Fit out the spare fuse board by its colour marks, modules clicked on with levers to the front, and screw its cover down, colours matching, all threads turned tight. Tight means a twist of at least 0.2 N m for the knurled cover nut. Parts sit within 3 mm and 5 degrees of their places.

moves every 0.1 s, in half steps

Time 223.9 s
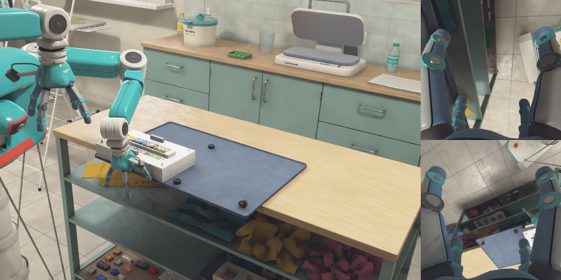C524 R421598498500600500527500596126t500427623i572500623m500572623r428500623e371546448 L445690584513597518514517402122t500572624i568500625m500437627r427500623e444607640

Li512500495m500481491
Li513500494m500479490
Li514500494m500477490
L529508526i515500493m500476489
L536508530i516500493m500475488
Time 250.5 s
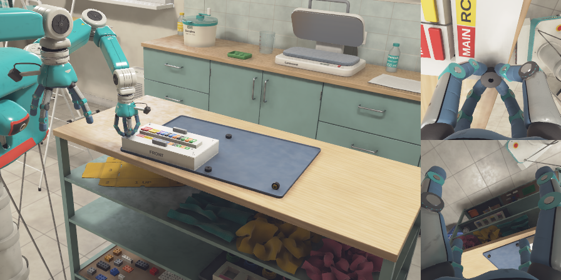C524 R422598499500600500527500596126t500427623i572500623m500572623r428500623e371546448 L435672646500600500528500404018t500516621i516500622m500484621r484500622e397581695

L498496499500610500500
L498496499500610500500t500476484i467499474m501532476r534499473
L498496499500610500500t500480488i472499480m501527482r529499480
L498496499500610500500t500478486i469499477m501530479r532499476
L498496499500610500500t500475483i466499473m501533475r535499472
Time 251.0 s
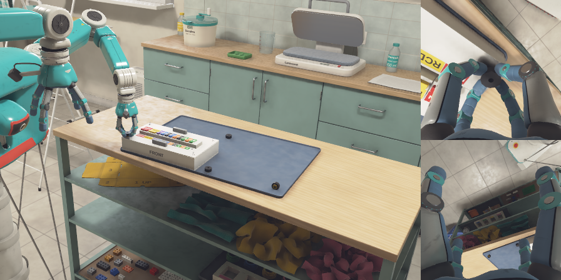C524 R422598499500600500527500596126t500427623i572500623m500572623r428500623e371546448 L435672646500600499432500427018t500516622i516500622m500484621r484500622e397582696

L498496499500612500500t500474481i464499470m501534472r537499469
L498496499502612501500i464499471m501534473r537499470e507494495
L498496499502610501500t500479486i470498478m501529480r531498477
L498496499500610500500t500480488i472498481m501527483r529498480
L498496499500610500500t500484490i476498485m501522486r525498484
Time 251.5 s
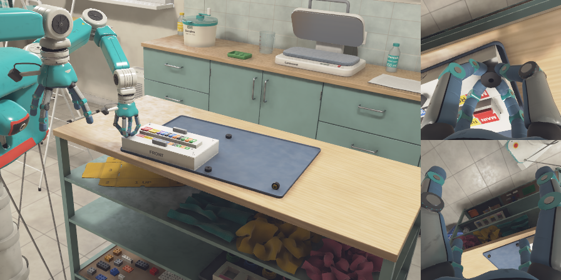C524 R422598499500600500527500596126t500427623i572500623m500572623r428500623e371546448 L435672646500600500403500522019t500516622i516500622m500484621r484500622e398581695

L498496499500610500500t500494497i491499496m500508496r510499496
L498496499500604500500t500501500i501500500m500499500r499500500
L498496499500564500500t500502500i502500500m500498500r499500500
L498498499500516500500t500502500i503500500m500497500r498500500
L500498500500456500500t500503499i503500499m500497499r497500499
